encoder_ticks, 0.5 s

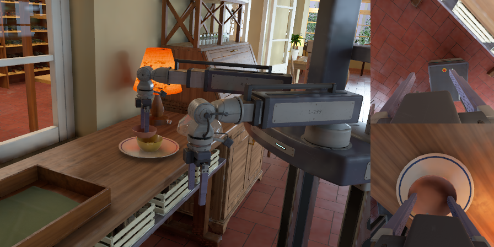R joints 30 52 60 0 -90 -30, 495 -422 108, 0 1 -100, 0 -100 -1, 70. L joints 0 2 17 0 -90 0, 469 170 109, 0 0 -100, 0 -100 0, 80. Torso joints 647. Camera 796 990 586, -31 -90 -30, -95 31 5
2386,52,60,2053,1023,1710,70,2048,2,17,2048,1023,2048,80,647

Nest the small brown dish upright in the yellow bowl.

2412,43,52,2050,1021,1684,72,2048,2,17,2048,1024,2048,80,647
